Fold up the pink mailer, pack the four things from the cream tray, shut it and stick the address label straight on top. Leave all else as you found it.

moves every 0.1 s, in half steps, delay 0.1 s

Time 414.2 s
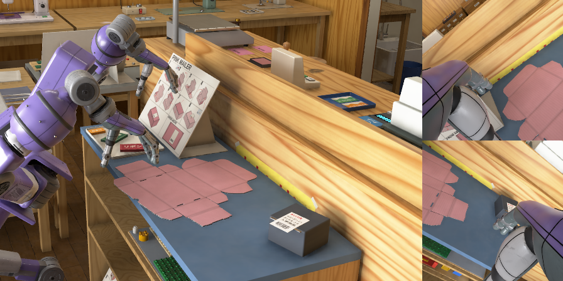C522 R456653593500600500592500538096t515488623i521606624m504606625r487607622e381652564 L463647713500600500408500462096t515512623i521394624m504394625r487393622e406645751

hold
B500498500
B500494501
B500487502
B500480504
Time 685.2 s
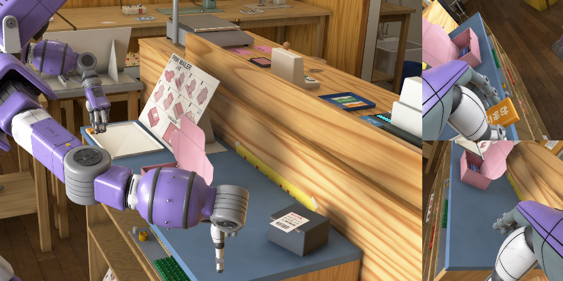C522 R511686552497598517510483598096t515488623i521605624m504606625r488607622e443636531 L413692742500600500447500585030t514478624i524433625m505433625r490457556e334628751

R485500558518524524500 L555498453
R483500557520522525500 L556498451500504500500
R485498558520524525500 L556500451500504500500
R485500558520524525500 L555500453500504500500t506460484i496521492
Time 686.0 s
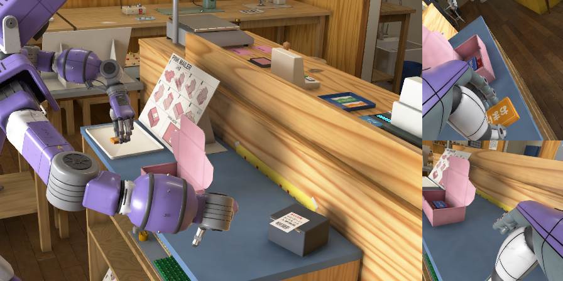C522 R504686577474584548551470581096t515488623i521605624m504606625r488607622e436635526 L435692722500600501452499588030t515478624i522433625m504434625r490457556e356635752

R483502557520524525500 L556500451498504499500
R482502559520524525500 L556500451
R480502558520524525500e484506491 L554500450501504498500t503460484m501519491
R481500556520524525500e482512492 L552500449
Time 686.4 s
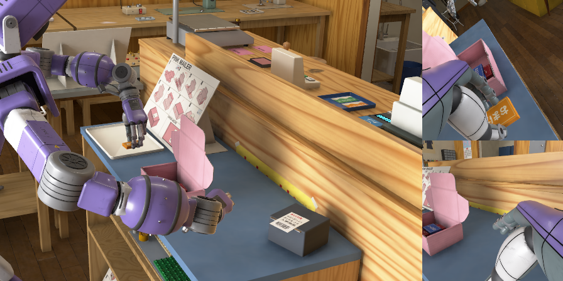C522 R500685590470571563569471566096t515488623i521605624m504606625r488607622e434635524 L447692712500600500454500589030t516478624i522433625m504434625r490457556e369638749

R480502558520524525500e481520493 L551502448500504500500
R482500559518524524500e482522494 L549502447
R479502560518524524500e480530495 L548504445500502500500t502460484
R480500558520524525500e478536499 L547502442501502498500
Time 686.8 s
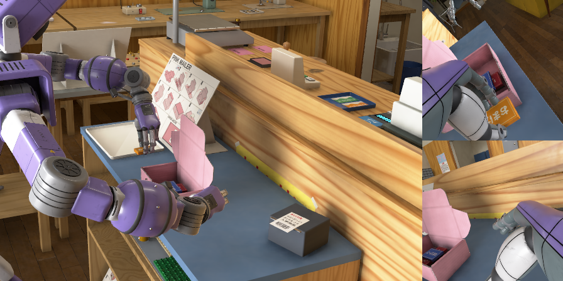C522 R496685602470556577584477549096t515488623i521605624m504606625r488607622e430640522 L457692701499600500456500590030t515478624i522433625m506434624r490457556e381640744

R481502556520524525500e477540500 L545502443
R482502559518524524500e476546505 L545502443501502498500
R482504563518524524500e478552510 L543506442500502500500
R489500567518524524500e486552517 L546502444500502500500
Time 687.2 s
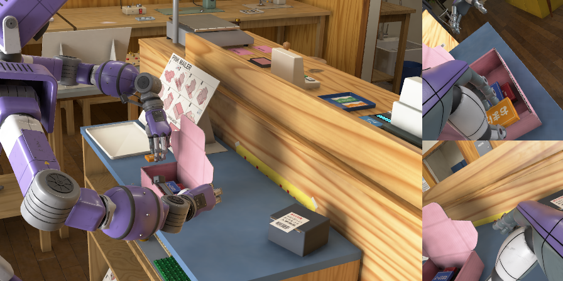C522 R493685615475540588594488532096t515488623i521605624m504606625r488607622e425648523 L467693689500600500457500590030t514478624i522433625m506433625r490457556e392641738

R499504573518524524500e501552526 L545504443500502500500
R530506577513516517500e531546543 L545504443
R553506577508510509500e550540557 L542502448499502497500
R544504553e541524545 L528502463
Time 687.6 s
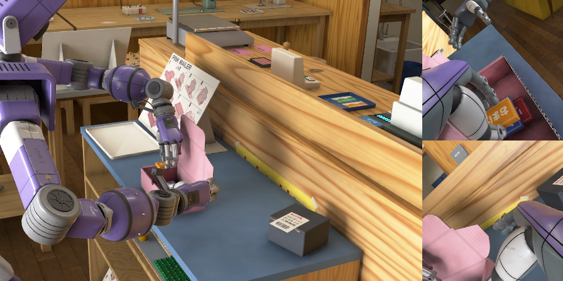C522 R496685631483527595598499518096t515488623i521605624m504606625r488607622e430658532 L476693677500600500459499591030t514478624i522433625m506433625r490457556e403642729

R517504519e516508516
Re502500501
L497500501500500500500
hold
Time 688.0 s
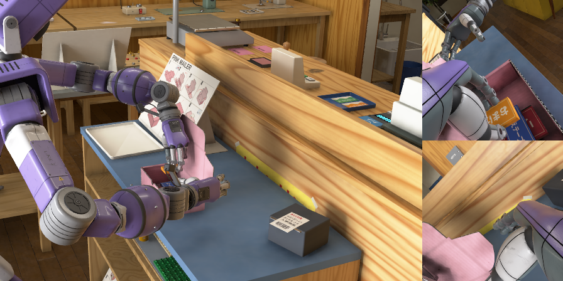C522 R500685635484526595599500516096t515488623i521605624m504606625r488607622e432660534 L478693674500600500459500591030t514478624i522433625m506433625r490457556e404642728

hold
R500500500
hold
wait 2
Lt502460484i499520493
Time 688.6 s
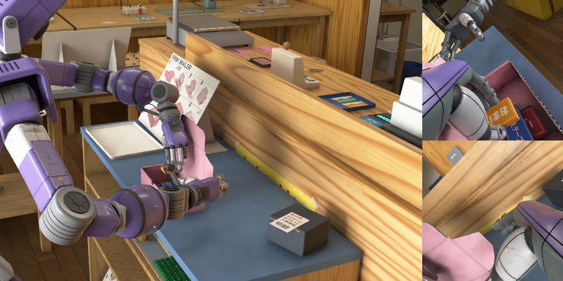C522 R500686635484526595599500516096t515488623i521605624m504606625r488607622e432659534 L478694674500600500459500591030t514478624i522433625m506433625r490457556e404642728

hold
hold
hold
hold
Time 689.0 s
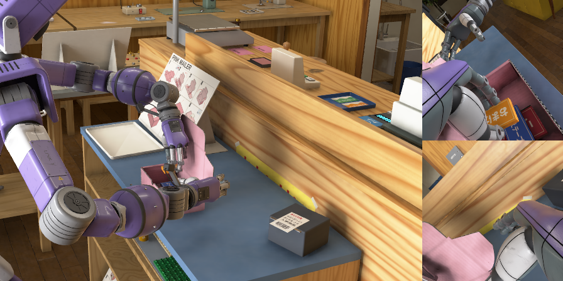C522 R500686635484526595599500516096t515488623i521605624m504606625r488607622e432659534 L478694674500600500459500591029t511477624i523434625m506432625r490457556e404642728

hold
Lt507460484
hold
hold
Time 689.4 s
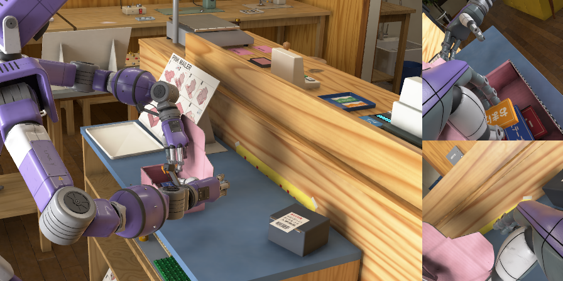C522 R500686635484526595599500516096t515488623i521605624m504606625r488607622e432659534 L478694674500600500459500591029t512477624i523434625m506432625r490457556e404642728

hold
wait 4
Lt507460484
L500508500
L496528500
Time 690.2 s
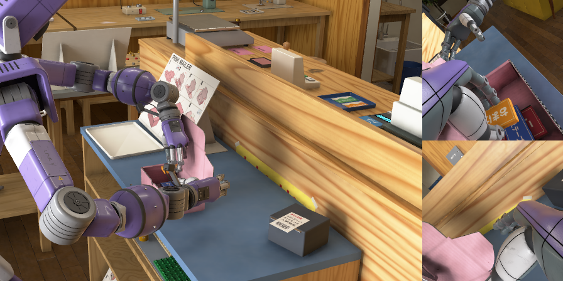C522 R500686635484526595599500516096t515488623i521605624m504606625r488607622e432659534 L478694674500600500459500591030t512478624i523434625m506433625r490457556e404642727

L494546499
L496552500
L498548499
L500536500e500510493
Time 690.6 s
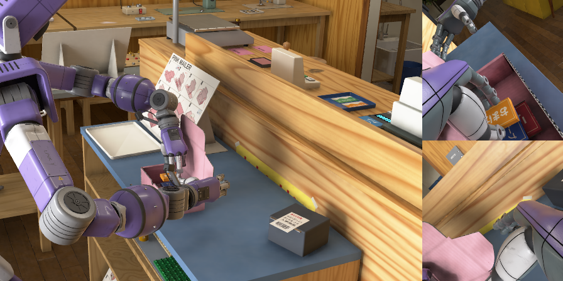C522 R500686635484526595599500516096t515488623i521605624m504606625r488607622e432659534 L477703674500600500459500591030t513478624i523434625m506433625r490457556e403647726

L500526500
L502524501t507460484
L500522500
hold
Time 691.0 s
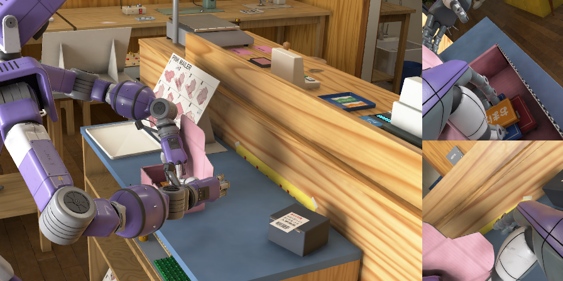C522 R500685635484526595599500516096t515488623i521605624m504606625r488607622e432659534 L477707674500600500459500591030t514478624i523434625m506433625r490457556e403648725

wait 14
Lt507459484
hold
hold
hold
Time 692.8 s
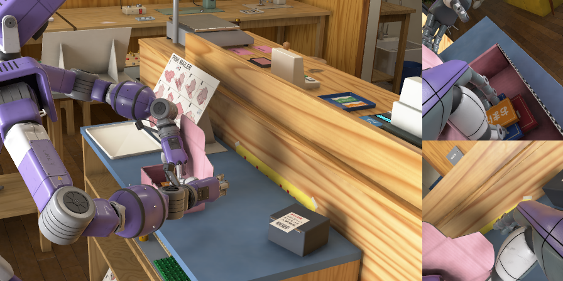C522 R500685635484526595599500516096t515488623i521605624m504606625r488607622e432659534 L478707674500600500459500591030t514478624i523434625m506433625r490457556e403648725

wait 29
R498502527 Lt508459483
R493502549
R473500547
R453500521
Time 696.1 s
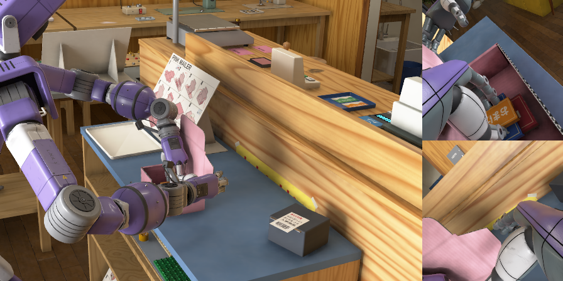C522 R497685642484526595599499516096t515488623i521605624m504606625r488607622e435659536 L478707674500600500459500591030t515478624i523434625m506433624r490457556e403648725

R436502500
R432500491
R431502500500496500500
R438502515500490500500
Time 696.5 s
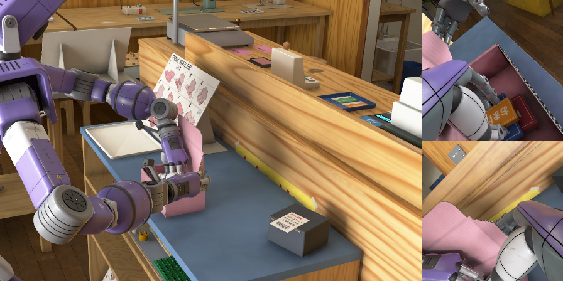C522 R484686642484526595599500517096t515488623i521608623m504607625r488607622e429657531 L478707674500600500459500591030t515478624i523434625m506433624r490457556e404648725

R454500531500478500500
R473500542500468500500i500496501
R505500551502464501500
R526502554501464503500i500497501
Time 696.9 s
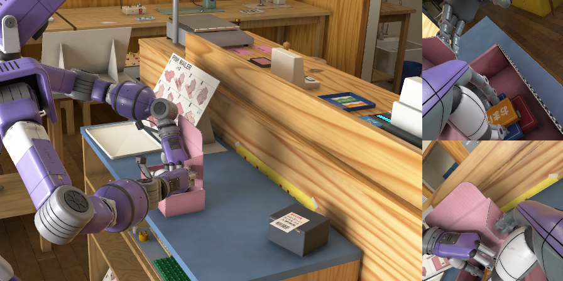C522 R477686649466526591594499535096t515487623i521603625m504607625r488607622e433660535 L478707674500600500459500591030t515478624i523434625m506433624r490457556e404648725

R548500549499470502500e557516565
R559500538498478499500i500504499e554510563
R543500522498488499500
R520500509
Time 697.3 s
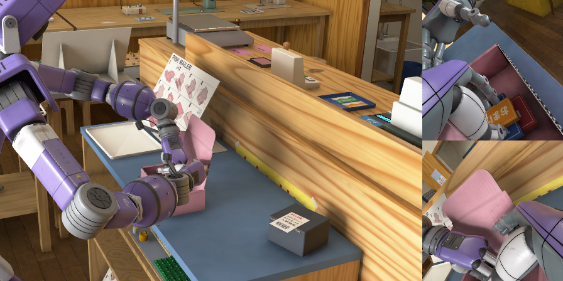C522 R486685657451525584587500550096t515488623i521604625m504604626r488605622e443663547 L478707674500600500459500591030t515478624i523433625m506433624r490457556e404648725

Ri500502499m500503499 Lt504459483m499518492
hold
Ri500501500m500504499r499503499
hold
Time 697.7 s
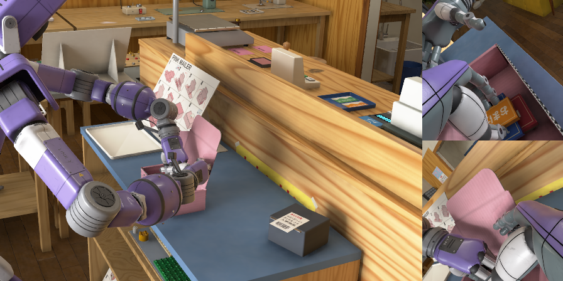C522 R486685657451526583586500550096t515488623i521606624m504604625r488605622e443662547 L478707674500600500459500591030t515478624i523433625m506433625r490457556e403648725

hold
Rm500505499r499504498
hold
R504502500
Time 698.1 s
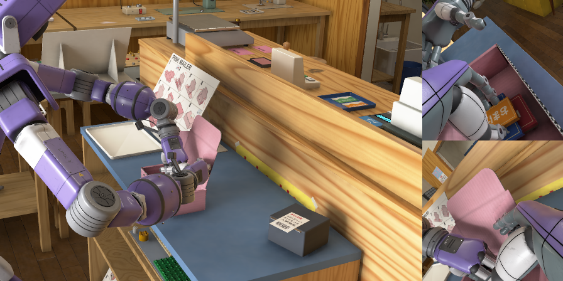C522 R486685657451526583586500550096t515488623i521606624m504606625r488606621e443662547 L478707674501600500459500591030t515478624i523433625m505433625r490457556e403648725

Rr499504499
hold
hold
hold
Rr499504499
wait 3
Rm501503500
hold
Rr499504499
hold
Rm500502499r499505499
hold
hold
Rm500502499
R501502498
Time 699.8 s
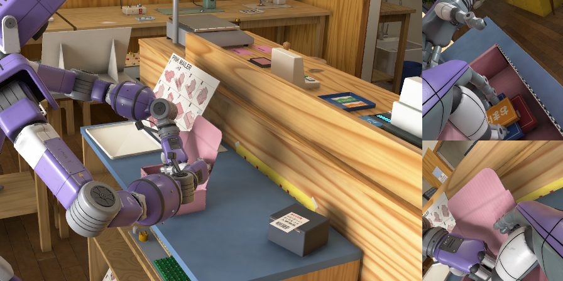C522 R486685657451526583586500550096t515488623i521606624m505607625r488607622e443662547 L478707674501600500459500591030t515478624i523433625m505433625r490457556e403648725

R478502485500512500500m499501499
R456502468500522500500m499501500r498504498
R449502452500528500500m499501500r499502499
R456500445500528500500m500500501r500499500
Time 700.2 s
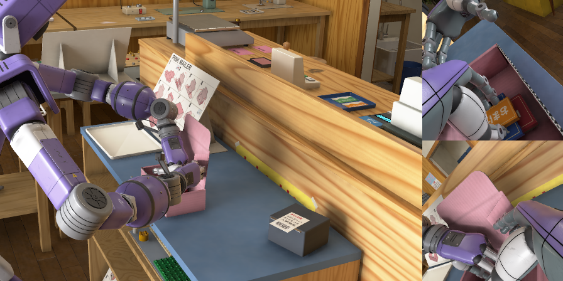C522 R479686651463526589592500539096t515488623i521606624m504608625r486611620e436659537 L478707674500600500459500591030t515478624i523433625m505433625r490457556e403648725

R476500438502528501500m500498500r501497501
R494500434502526501500m500498500r501496501
R513494434502522501500
R524488442500518500500
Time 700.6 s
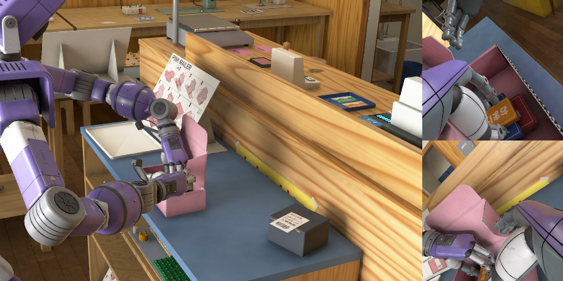C522 R477685638480526594598500521096t515487623i521606624m504606625r487607621e424657527 L478707674500600500459500591030t515478624i523433625m505433625r490457556e403648725

R521492464500512500500
hold
hold
hold
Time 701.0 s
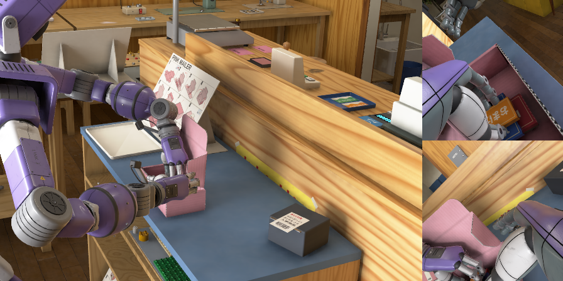C522 R480684634485526595599500516096t515488623i521606624m504606625r487607621e421655525 L478707674500600500459500591030t515478624i523433625m505433625r490457556e403648725

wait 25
L496510502
L496502502
R502500501 L497500501
R501500503
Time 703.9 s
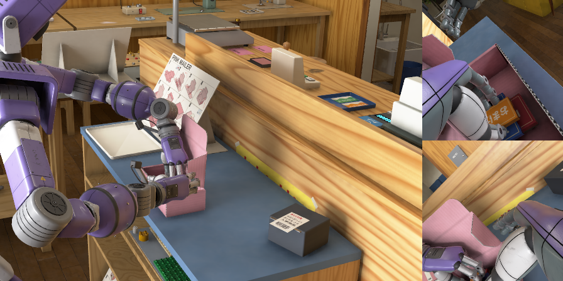C522 R480684634485526595599500516096t515488623i521606624m504606625r487607621e422656525 L477707674500600500459500591030t515478624i523433625m505433625r490457556e403648725

hold
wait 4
Lt504464487i499515496m500515494
Lt502478494i499506500m500508497r500502503
Lt501498502i500485503m500494501r500506522
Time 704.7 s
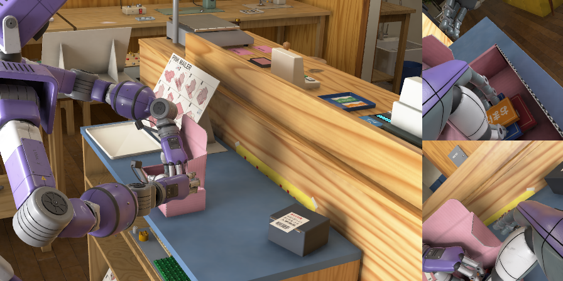C522 R480684634485526595599500516096t515488623i521606624m504606625r487607621e422656525 L477707674500600500459500591030t515477624i523433625m506433625r490457556e403648725

Lt501520502i500473501m499481502r498486555
Lt499530500i499469499m499466501r496444561
Lt500532497i500475497m499472500r497437541
Lt500521496i498486497m499481499r500455511
